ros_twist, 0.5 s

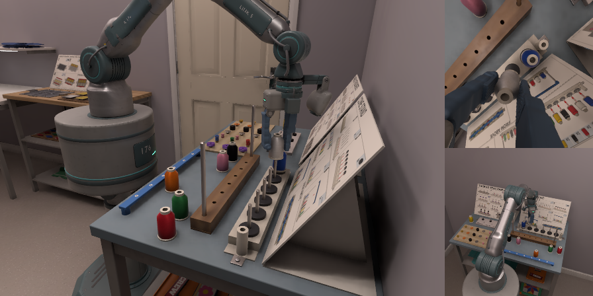R 670 -121 130, 0 0 -100, 91 42 1, 37. Base. Camera 716 -834 395, -27 89 -37, 95 30 1

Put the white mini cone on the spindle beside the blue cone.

twist: {linear: {x: 0.001, y: 0.001, z: -0.047}, angular: {x: -0.01, y: 0.01, z: 0.00}}
gripper: {position: 0.025}
cmd_vel: {linear: {x: 0.000, y: 0.000}, angular: {z: 0.000}}
